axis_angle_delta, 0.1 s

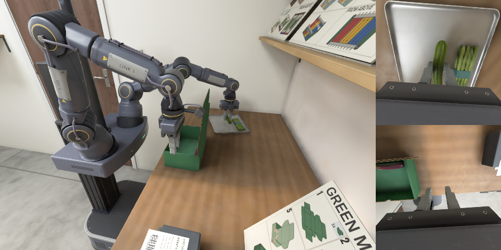R 450 -223 1022, 0 0 -100, -1 -100 0, 30. L 639 344 863, 0 0 -100, 97 26 0, 23. Base. Camera 593 -679 1381, -18 85 -50, 98 21 0

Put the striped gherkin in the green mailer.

right position: -0.1 0.0 0.0
left position: -1.1 -0.2 5.0; rotation: 0.22 -0.97 0.05 0.3; gripper: 2.1
